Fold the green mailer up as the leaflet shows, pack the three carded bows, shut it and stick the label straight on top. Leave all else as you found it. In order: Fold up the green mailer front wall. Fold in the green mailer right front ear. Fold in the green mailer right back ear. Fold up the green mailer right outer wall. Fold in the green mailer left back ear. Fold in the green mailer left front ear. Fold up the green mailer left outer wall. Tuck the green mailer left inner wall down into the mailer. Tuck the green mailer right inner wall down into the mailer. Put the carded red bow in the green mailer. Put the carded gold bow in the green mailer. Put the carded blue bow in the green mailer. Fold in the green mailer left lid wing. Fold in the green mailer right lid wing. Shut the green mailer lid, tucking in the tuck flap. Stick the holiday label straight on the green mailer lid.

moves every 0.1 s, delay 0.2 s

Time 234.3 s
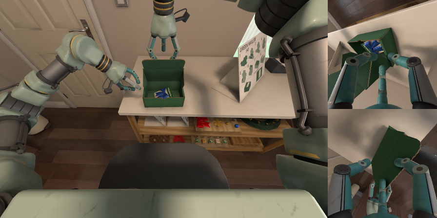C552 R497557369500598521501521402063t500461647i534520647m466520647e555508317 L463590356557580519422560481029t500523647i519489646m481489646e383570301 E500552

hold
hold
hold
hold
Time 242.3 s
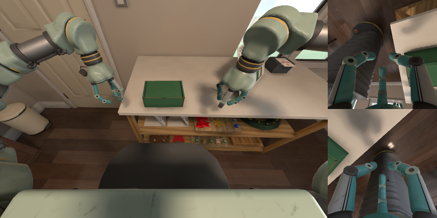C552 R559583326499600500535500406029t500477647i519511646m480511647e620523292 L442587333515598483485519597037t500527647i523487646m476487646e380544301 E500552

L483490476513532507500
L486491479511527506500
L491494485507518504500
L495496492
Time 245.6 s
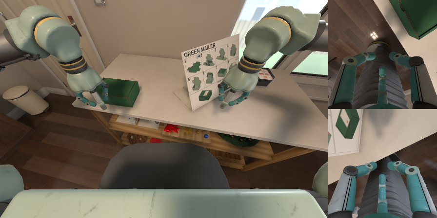C552 R559583325500600500536500407029t500477647i519511646m480511647e621523291 L434583323500600500533500595037t500527647i523487646m476487646e373536291 E500552

R522502510506503501500
R542505522511507501500
R560508532516510501500
R567510535517511501500
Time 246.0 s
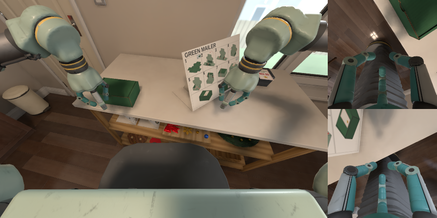C552 R560583326500600501535501406029t500477647i519511646m480511647e622524290 L435583323500600500533500595037t500527647i523487646m476487646e373536291 E500552

R569510536518511501500
R569511536518511501500
R568510537518511501500
R568510537518511500500
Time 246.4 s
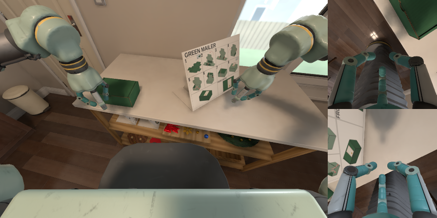C552 R580587338499598518524518405029t500477647i519511646m480511647e632532278 L435583323500600500533500595037t500527647i523487646m476487646e373536292 E500552

R568509537518511500500
R568509536519511500500
R568509536519511501500e508517482
R568510536519511501500e505512488
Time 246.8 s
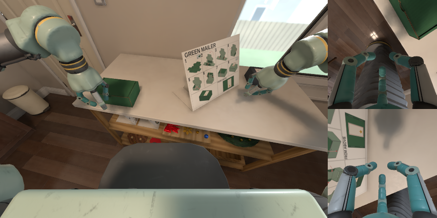C552 R601590351501593536513536408029t500477647i519511646m480511647e638540269 L435583323500600500533500595037t500527647i523487646m476487646e373536292 E500552

R567510537519511501500e503511494
R567510537518511501500
R566510536518511501500
R564509535518511501500
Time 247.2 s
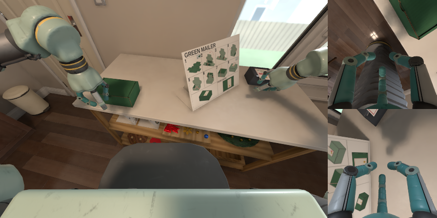C552 R623594364505584554501554416029t500477647i519511646m480511647e640545264 L435583323500600500533500595037t500527647i523487646m476487646e373536292 E500552

R557508532517510501500
R547506527514508500500
R531503518510506500500
hold
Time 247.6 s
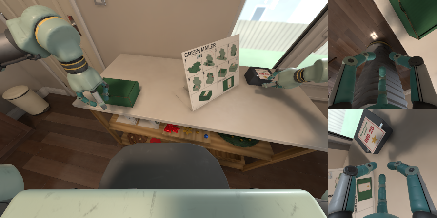C552 R644597376511573568491568428029t500477647i519511646m480511647e640548265 L435583323500600500533500595037t500527647i523487646m476487646e373536292 E500552

hold
hold
hold
hold
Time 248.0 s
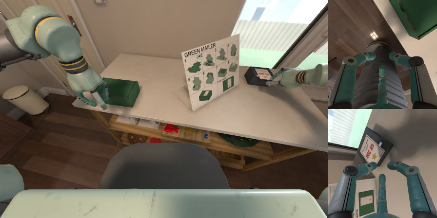C552 R652598380514567573487574434029t500477647i519511646m480511647e639550267 L435583323500600500533500595037t500527647i523487646m476487646e373536291 E500552

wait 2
R497497500
hold
R497497500
hold
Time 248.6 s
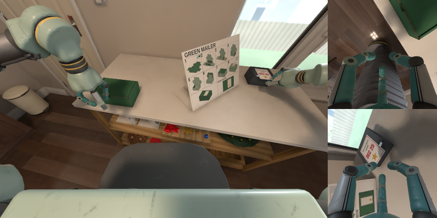C552 R652598381514567573487574434029t500477647i519511646m480511647e639550267 L435583323500600500533500595037t500527647i523487646m476487646e373536291 E500552

R498498499
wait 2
R499509503
R500518508
R501522517
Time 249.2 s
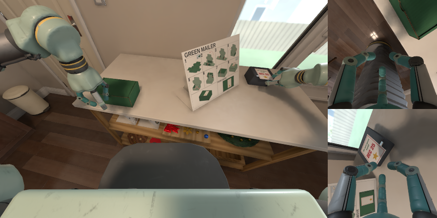C552 R652598381514567573487574434029t500477647i519511646m480511647e639550267 L435583323500600500533500595037t500527647i523487646m476487646e373536291 E500552

R503517524
R504508527
R504500527
R502496518
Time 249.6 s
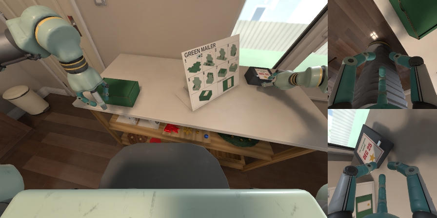C552 R652604385514567573487574434029t500477647i519511646m480511647e637552273 L435583323500600500533500595037t500527647i523487646m476487646e373536292 E500552

R501495510
hold
hold
hold
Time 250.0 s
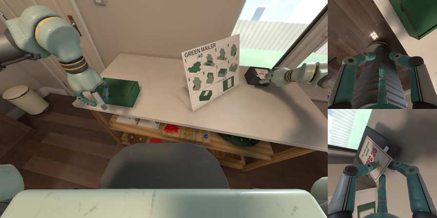C552 R653604392514567573487574434029t500477647i519511646m480511647e633553280 L435583323500600500533500595037t500527647i523487646m476487646e373536291 E500552

hold
hold
hold
R499498498
R500498498
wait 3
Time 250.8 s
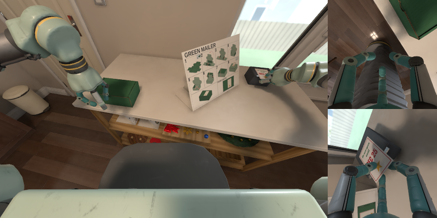C552 R654604393514567573487574434029t500477647i519511646m480511647e633553281 L435583323500600500533500595037t500527647i523487646m476487646e373536291 E500552

hold
Rt500505500i496498500m505498500
hold
Rt500505500i496498500m505498500
Rt500505500i496498500m505497500
Rt500505500i496498500m504497500
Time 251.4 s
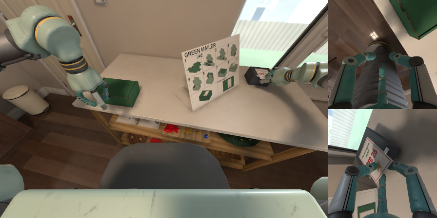C552 R654604393514567573487574434023t500481647i517510647m483510647e633553281 L435583323500600500533500595037t500527647i523487646m476487646e373536291 E500552

Rt500505500i496497500m505497500
Rt500500499i496497500m505497500
Ri496497500m505497500
Rt500499500i495497500m500500499
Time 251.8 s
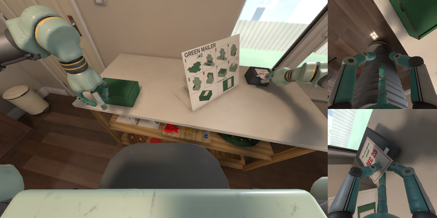C552 R654604393514567573487574434013t500485647i513507647m488507647e633553281 L435583323500600500533500595037t500527647i523487646m476487646e373536291 E500552

Ri495498500
Ri495497499
Rt500502499i498499498m503498499
Rt500506497i495496496m508495497
